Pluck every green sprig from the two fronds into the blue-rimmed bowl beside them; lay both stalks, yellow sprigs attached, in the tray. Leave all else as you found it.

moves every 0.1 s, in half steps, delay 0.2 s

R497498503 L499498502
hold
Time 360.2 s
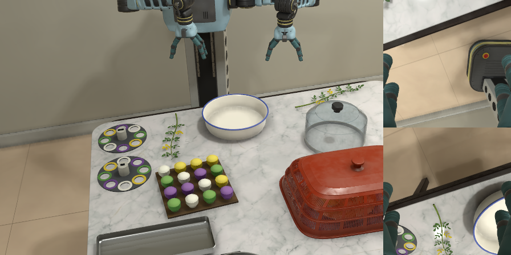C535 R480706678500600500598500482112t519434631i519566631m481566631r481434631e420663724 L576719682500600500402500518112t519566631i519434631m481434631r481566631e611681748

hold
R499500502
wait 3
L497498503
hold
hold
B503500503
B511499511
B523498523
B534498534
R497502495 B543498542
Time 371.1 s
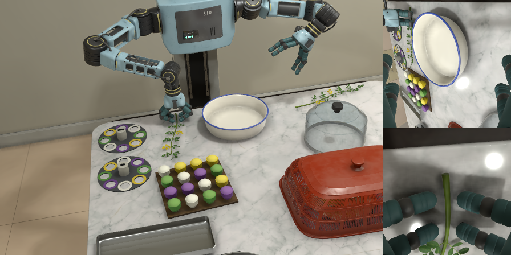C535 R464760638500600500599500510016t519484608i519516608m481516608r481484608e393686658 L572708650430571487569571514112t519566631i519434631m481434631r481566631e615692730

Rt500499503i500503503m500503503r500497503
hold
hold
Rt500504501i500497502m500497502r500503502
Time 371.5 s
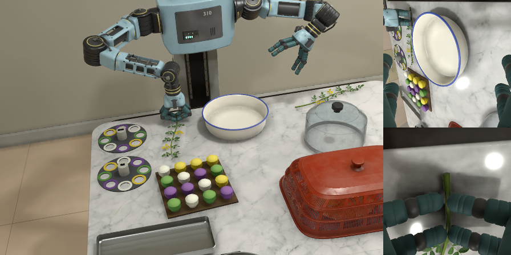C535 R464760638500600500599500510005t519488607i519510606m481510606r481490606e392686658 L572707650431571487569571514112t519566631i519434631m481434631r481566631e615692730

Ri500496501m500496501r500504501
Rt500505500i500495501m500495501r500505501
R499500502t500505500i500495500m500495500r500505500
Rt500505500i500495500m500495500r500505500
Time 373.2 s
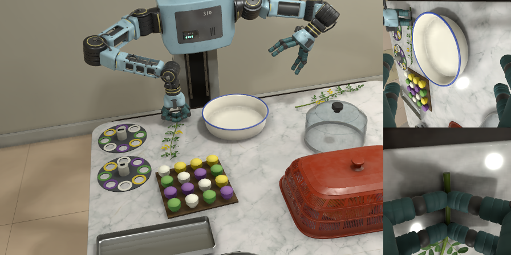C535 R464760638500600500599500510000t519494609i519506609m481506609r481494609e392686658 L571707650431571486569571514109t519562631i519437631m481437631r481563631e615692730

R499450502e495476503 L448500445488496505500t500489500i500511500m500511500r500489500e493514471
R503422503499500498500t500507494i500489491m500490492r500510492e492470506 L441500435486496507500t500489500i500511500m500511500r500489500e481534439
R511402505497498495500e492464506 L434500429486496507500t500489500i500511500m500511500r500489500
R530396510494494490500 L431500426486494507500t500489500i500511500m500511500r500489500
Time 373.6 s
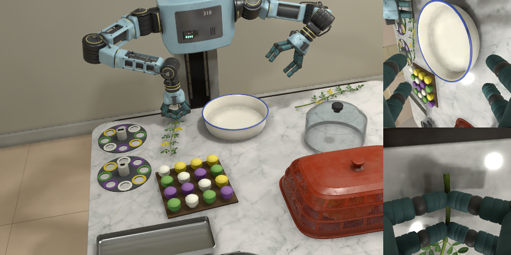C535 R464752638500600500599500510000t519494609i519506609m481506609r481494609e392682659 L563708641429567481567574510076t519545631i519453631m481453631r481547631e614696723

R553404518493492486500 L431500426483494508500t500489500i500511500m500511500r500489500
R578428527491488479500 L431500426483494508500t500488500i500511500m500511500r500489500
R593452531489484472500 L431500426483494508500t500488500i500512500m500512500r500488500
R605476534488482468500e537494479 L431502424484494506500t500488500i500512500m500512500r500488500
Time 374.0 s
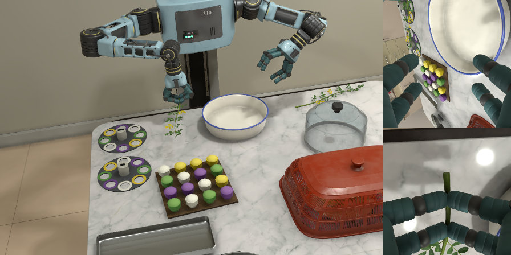C535 R472736640508600496599493515000t519494609i519506609m481506609r481494609e393677658 L551708628426562473563577506049t519531631i519466632m481466632r481534632e608702712

R611492535486480467500 L431502426484494506500t500494500i500512500m500512500r500488500
R613510536488480468500 L433508433484494504500t500495499i500506499m500506499r500494499
R607524534488480468500 L435512441486494505500
R589532530491482473500 L438520453t500493498i500508497m500508497r500492497
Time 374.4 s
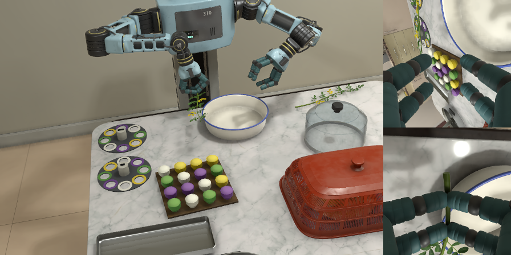C535 R489733644524597490595479525000t519494609i519506609m481506609r481494609e398676655 L541708616425558467561580501027t519521631i519478632m481478632r481523632e603705703

R566532524491486479500 L444524460493496502500t500501500i500501500m500501500r500499500
R537522516 L454524471t500496499i500508498m500508498r500492498e476506475
L464522480t500502501i500499501m500499501r500501501
L477512492
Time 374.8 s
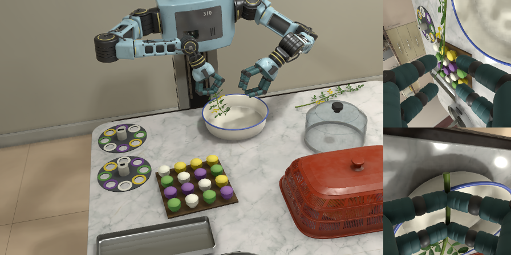C535 R504738649539591488588468536000t519494609i519506609m481506609r481494609e407681651 L530713607425554463559581499019t519517630i519482630m481482630r481518630e596708695

hold
L496502501500500500500
Lt500501500
hold
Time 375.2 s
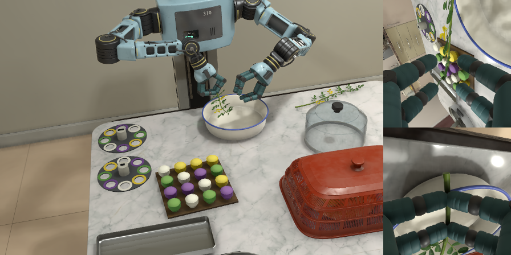C535 R505739649539591488587467536000t519494609i519506609m481506609r481494609e407681651 L527714605425554462559581498020t519518631i519482631m481482631r481518631e595708694

R500502500 L499500502
R498510499 L498508501
R496518499 L496518501
R496524499 L488530497
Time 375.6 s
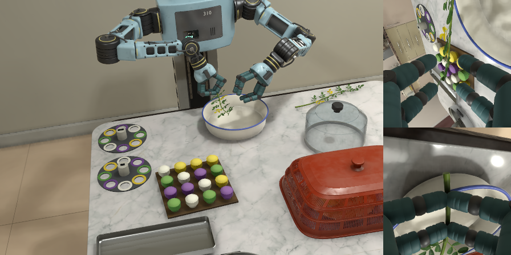C535 R505739649540591488587467536000t519494609i519506609m481506609r481494609e407682651 L527715605425554462559581498021t519519631i519481631m481481631r481519631e594708694

R498526499 L481536493
R500522500 L470538488
R502516501 L463536484
L461532484
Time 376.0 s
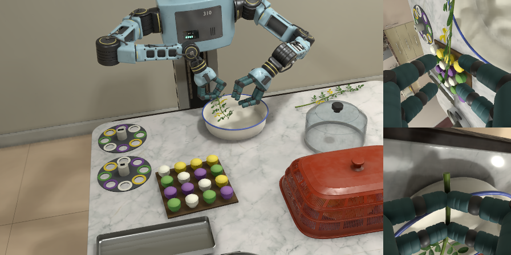C535 R505743649540591488587467536000t519494609i519506609m481506609r481494609e407683651 L525720604425554462559581498021t519519631i519481631m481481631r481519631e593710694

R499506502 L463528484
L473522487500500500500
L478516490
hold
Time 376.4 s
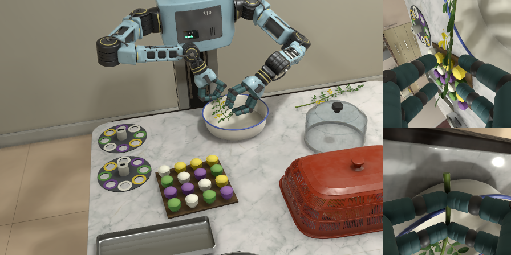C535 R505744649540591488587467536000t519494609i519506609m481506609r481494609e407684651 L518726601425554463559581498021t519519631i519481631m481481631r481519631e589713691

hold
L498500501
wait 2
Lt500512500i500508500m500510500r500490500
hold
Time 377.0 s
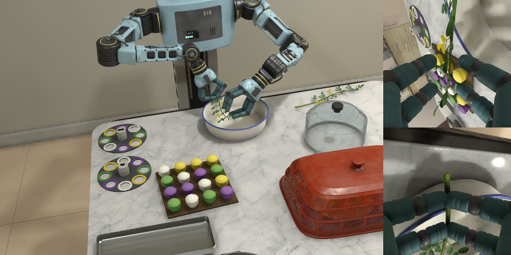C535 R505744649540591488587467536000t519494609i519506609m481506609r481494609e407684651 L516727600425554463559581498021t519519631i519481631m481481631r481519631e587714690

Lm500510499r500490499
Li500503500m500506499r500494499
Lm500504499r500496499
Lm500506498r500493498
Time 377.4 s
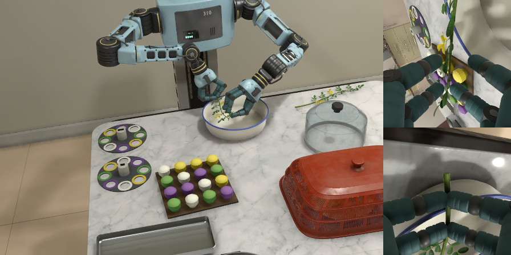C535 R505744649540591488587467536000t519494609i519506609m481506609r481494609e407684651 L516727600425554463559581498026t519530631i519488631m481490631r481510631e587714690

Lm500508497r500491497
Lm500510497r500489497
Lm500512496r500487496
Lm500513495r500486494
Lm500515494r500486493
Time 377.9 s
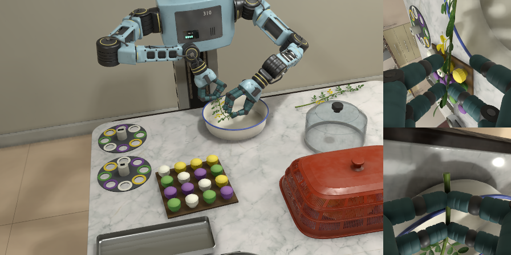C535 R505744649540591488587467536000t519494609i519506609m481506609r481494609e407684651 L516727600425554463559581498026t519531631i519489631m481492631r481508631e587714690

hold
hold
L498496501487506495500
L497494503474510489500
L497492505463514484500
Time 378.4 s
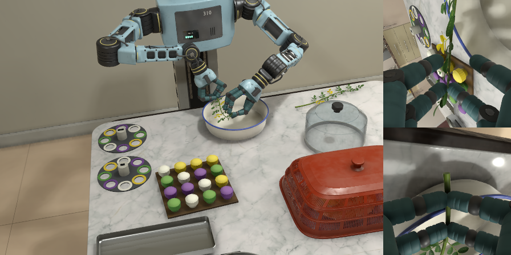C535 R505744649540591488587467536000t519494609i519506609m481506609r481494609e407684651 L516727600425554462559581498026t519531631i519489631m481492632r481508632e587713690

L495492505458516481500
L494492507456516480500
L494492507458516481500
L496488507469512486500
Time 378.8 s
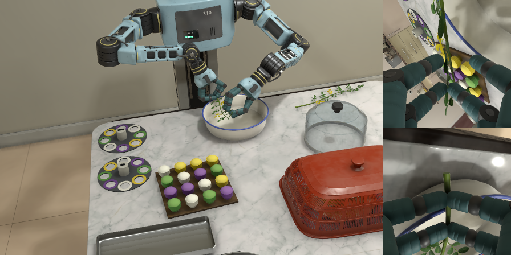C535 R505744649540591488587467536000t519494609i519506609m481506609r481494608e407684651 L515726600427553457565572476026t519531631i519489631m481493632r481508632e588714691

L500484506480508491500
L513480512
L530476518498500499500
L552478532510498501500e537482526
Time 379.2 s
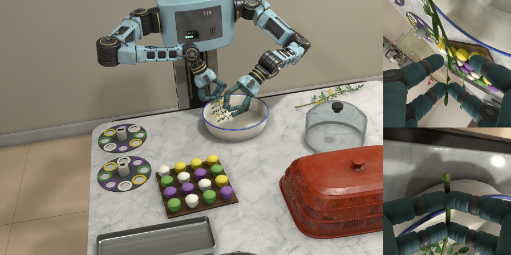C535 R505744649540591488587467536000t519494609i519506609m481506609r481494608e407684651 L516724602428550453569560459026t519531631i519489631m481493632r481508632e590715693

L563488543524496502500e542476530
L564522554551492501500
L553560559574488501500
L530594558584486502500
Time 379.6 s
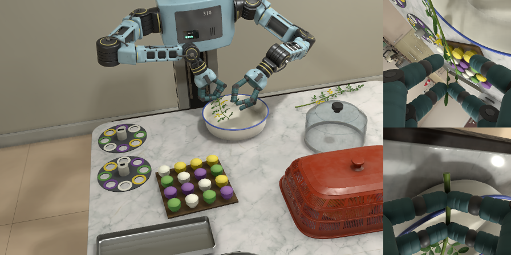C535 R505744649540591488587467536000t519494609i519506609m481506609r481494608e407684651 L524721607428554455569563465026t519531631i519489631m481493632r481508632e595712697

L509608552578486502500
L489602541560490501500
L480582530539494500500
L483552518523498500500
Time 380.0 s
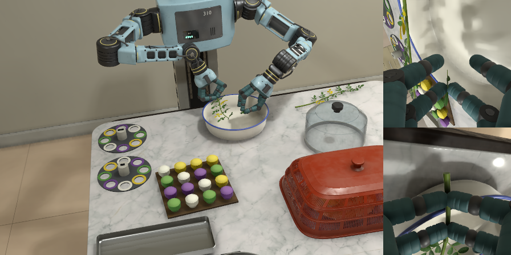C535 R505744649540591488587467536000t519494609i519506609m481506609r481494608e407684651 L529737617430568478569572503026t519531631i519489631m481493632r481508632e597712699

hold
hold
hold
hold
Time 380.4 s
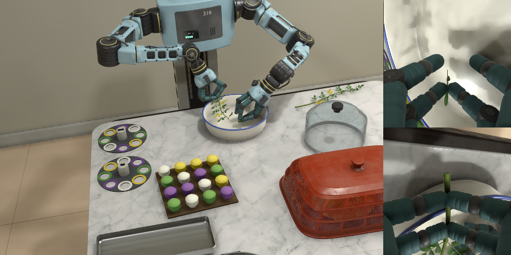C535 R505744649540591488587467536000t519494609i519506609m481506609r481494608e407684651 L527746620430571487569571514026t519531631i519489631m481493632r481508632e594714698

hold
hold
L500500500
Rt500507495i500488489r500510493
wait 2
Lm500500499r500499499
Lm500501500r500501500
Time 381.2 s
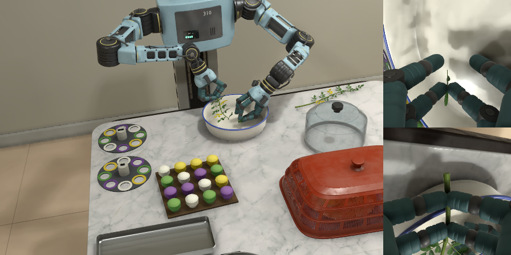C535 R505744649540591488587467536000t519494609i519506609m481506609r481494609e407684651 L527746620430571487569571514026t519531631i519489631m481493632r481508632e594714698

Lt500502500i500498500m500498500r500502500
Lt500504500i500496500m500497500r500503500
Lt500501500
Lt500496500i500496500m500497500r500503500
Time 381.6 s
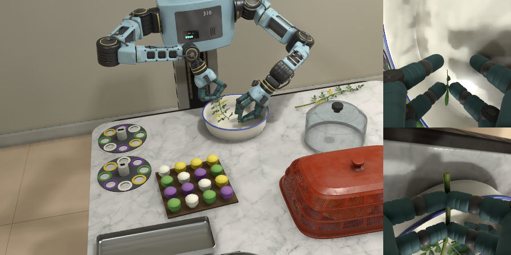C535 R505744649540591488587467536000t519494609i519506609m481506609r481494609e407684651 L527746620430571487569571514028t519532631i519488631m481491632r481510632e594714698

Lt500492500i500490500m500486499r500513499
Lt500492500
hold
Lt500497500r500504500
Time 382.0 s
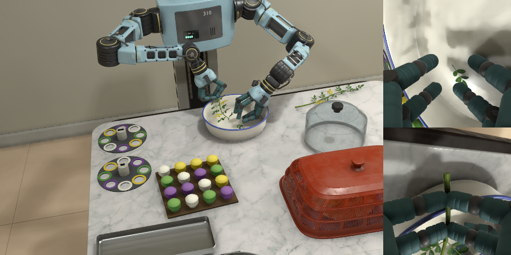C535 R505744649540591488587467536000t519494609i519506609m481506609r481494609e407684651 L527746620430571487569571514031t519528631i519481631m481483632r481518632e594714698

L504486499498500501500
L512466493493500502500
L516436486486500507500
L509408480479502511500
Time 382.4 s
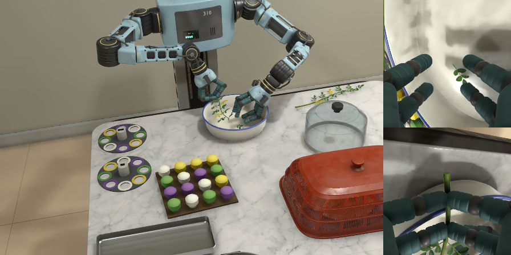C535 R505744649540591488587467536000t519494609i519506609m481506609r481494609e407684651 L527745619430570486569571513031t519524631i519476631m481476631r481524631e594714698

L488400474471502515500e506480493
L458412472467504516500e495492488
L439446474471502515500
L430488475
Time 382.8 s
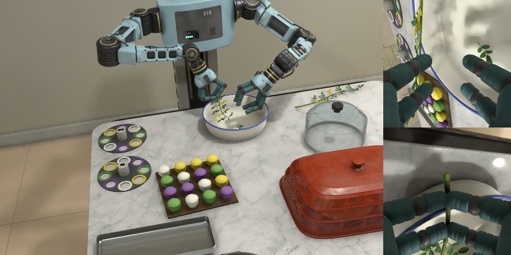C535 R505744649540591488587467536000t519494609i519506609m481506609r481494609e407684651 L528730615426563478564576503031t519524631i519476631m481476631r481524631e596712697

L440516478492500506500
L455526484
L471520492
hold
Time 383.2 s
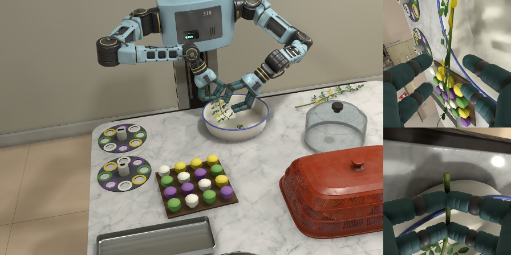C535 R505744649540591488587467536000t519494609i519506609m481506609r481494609e407684651 L517727611422556473560580494031t519524631i519476631m481476631r481524631e592713694

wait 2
L499500502
hold
Lt500507500i500503501m500503501r500497501
hold
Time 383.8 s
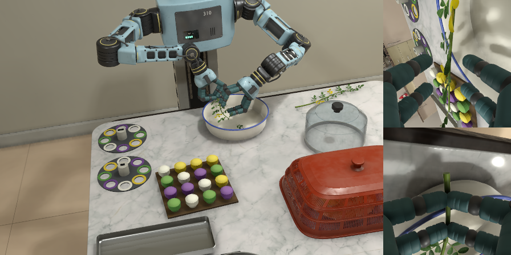C535 R505744649540591488587467536000t519494609i519506609m481506609r481494609e407684651 L514729610422556472560580494031t519524631i519476631m481476631r481524631e590714693

Lt500506500i500504501m500503501r500496501
Li500505500m500504501r500495500
Li500506500m500505500r500494500
Li500506499m500505500r500494499
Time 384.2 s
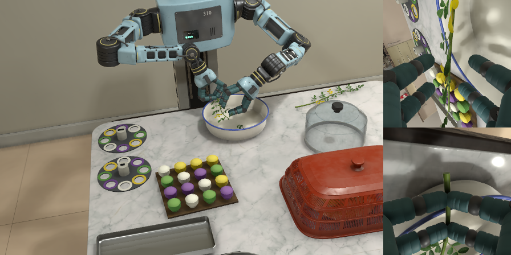C535 R505744649540591488587467536000t519494609i519506609m481506609r481494609e407684651 L514729610422556472560580494035t519531631i519479632m481478632r481521632e590714693

Li500506499m500506499r500494499
Li500505499m500506499r500494499
Lm500506499r500494499
Lm500506499r500494499
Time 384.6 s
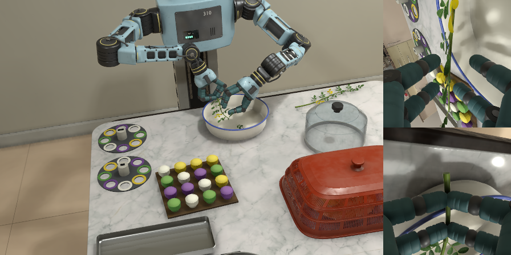C535 R505744649540591488587467536000t519494609i519506609m481506609r481494609e407684651 L514729610422556472560580494029t519531631i519486631m481484632r481514631e590714693

Lm500506499r500495499
Lm500505499
Lm500505499r500495499
Lm500506498r500493498
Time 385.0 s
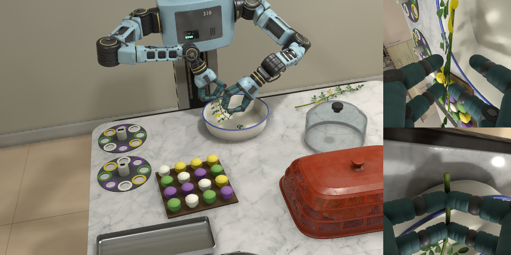C535 R505744649540591488587467536000t519494609i519506609m481506609r481494609e407684651 L514729610422556472560580494026t519531631i519488631m481491631r481509631e590714693

L498498501492502498500m500507498
L497496503479508494500r500492496
L497494503465512491500m500508497
L497492505457516489500m500509496
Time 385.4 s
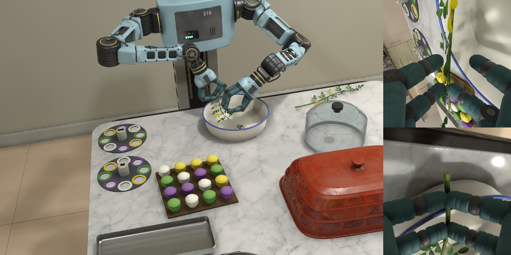C535 R505744649540591488587467536000t519494609i519506609m481506609r481494609e407684651 L514729610422556472560580492026t519531631i519489631m481491631r481508631e590714693

L496492507456516488500
L494492507454518488500m500499500r500501501
L497490505461514490500
L497488505473510493500
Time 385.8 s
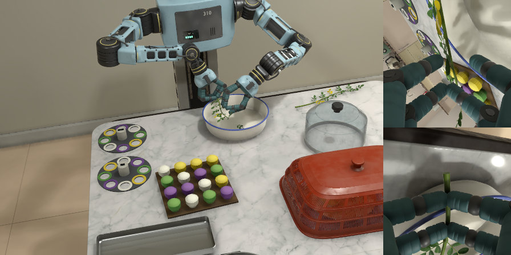C535 R505744649540591488587467536000t519494609i519506609m481506608r481494609e407684651 L513728611423553464563569464026t519531631i519489631m481493630r481506630e591716696

L506480508485506496500
L522476512
L545474518504500499500r500499499
L565478521516494500500e533474523
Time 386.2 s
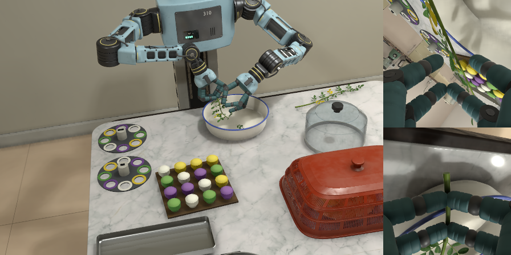C535 R505744649540591488587467536000t519494609i519506609m481506608r481494609e407684651 L514726611423551462564561453026t519531631i519489631m481492631r481507631e592717697

L571500521535488499500
L568534518563478498500
L549570517578474496500
L526594519582472497500
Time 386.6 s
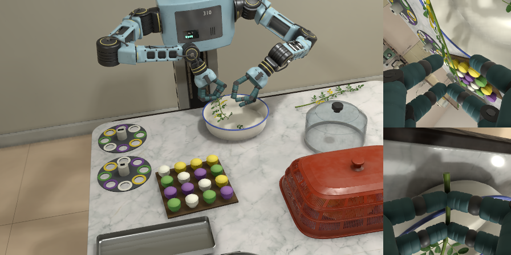C535 R505744649540591488587467536000t519494609i519506609m481506608r481494609e407684651 L524724615425555465566566464026t519531631i519489631m481492631r481507630e597713701

L501600521567478497500
L486590523547484496500
L481566518528492497500
L487536511
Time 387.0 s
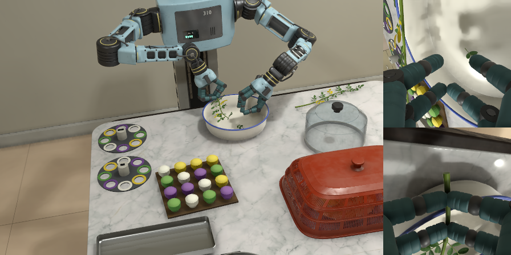C535 R505744649540591488587467536000t519494609i519506609m481506608r481494609e407684651 L529739618429569482569572506026t519531631i519489631m481492631r481507630e596712699

hold
hold
hold
Lt500493500i500487500m500486501r500514501
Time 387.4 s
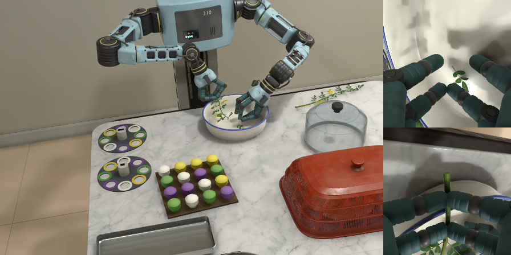C535 R505744649540591488587467536000t519494609i519506609m481506608r481494609e407684651 L527746620431571486569571514026t519531631i519489631m481492631r481507630e594714698

L499494502m500484501r500517501
L506478508498502501500m500486500
L511454513493506504500
L507424514485512510500e520482509
